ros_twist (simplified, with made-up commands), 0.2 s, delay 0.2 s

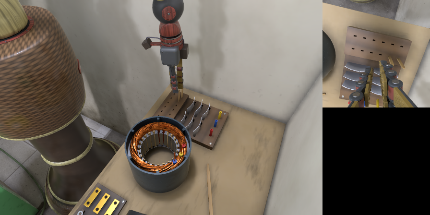R 526 -190 153, 7 -5 -100, 52 85 -1, 13. Camera 335 -710 684, 16 63 -76, 96 -29 -4

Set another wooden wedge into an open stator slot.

twist: {linear: {x: 0.009, y: 0.023, z: -0.050}, angular: {x: 0.00, y: 0.00, z: -0.17}}
gripper: {position: 0.013}
